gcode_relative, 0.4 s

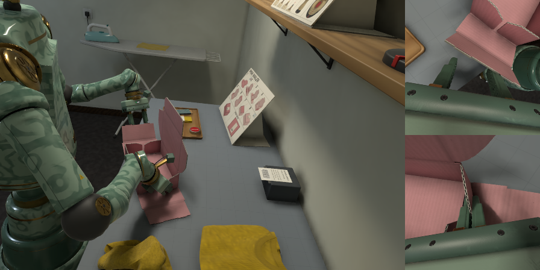R 437 -133 22, 57 28 -78, 40 -91 -3, 2. L 402 227 81, 12 -45 -88, -93 -37 6, 56. Base. Camera 201 -875 695, 37 79 -49, 93 -36 11

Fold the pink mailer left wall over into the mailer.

T1 G91 G1 X-0.1 Y0.8 Z-1.4 A-1.9 B-0.2 C-0.2 S0.0
T2 G91 G1 X0.6 Y-21.0 Z19.4 A3.4 B0.9 C20.7 S55.6
